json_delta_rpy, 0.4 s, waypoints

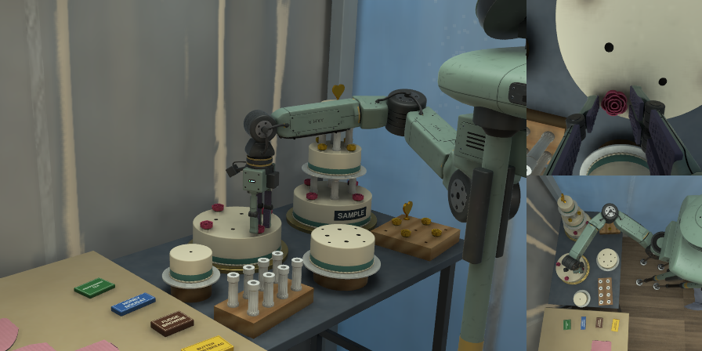R 697 243 113, 0 0 -100, 57 -82 0, 38. Base. Camera -648 1083 727, 81 -51 -30, -53 -85 2

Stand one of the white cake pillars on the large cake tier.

{"arm": {"position": {"x": -23.4, "y": 7.2, "z": 46.2}, "rotation": {"roll": 0.0, "pitch": 0.0, "yaw": 1.4}}}
